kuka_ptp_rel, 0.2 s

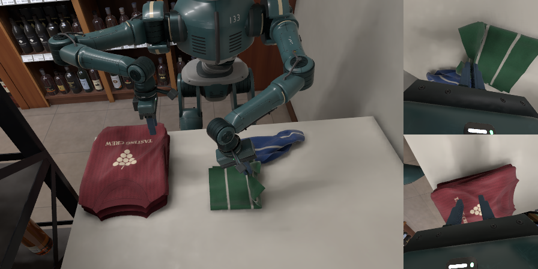R joints 103 62 -97 126 -89 87 -26, 385 -235 980, 13 -1 -99, 99 0 13, 36. L joints 88 3 -100 63 -99 101 60, 523 59 891, -1 39 -92, 0 -92 -39, 5. Torso joints 374. Base. Camera 1081 -65 1678, -68 -1 -73, 5 100 -6

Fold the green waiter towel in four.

L: PTP_REL {A1 -0.17, A2 -1.64, A3 -0.22, A4 -1.44, A5 -0.19, A6 0.24, A7 0.24}
L: GRIP(2.2)
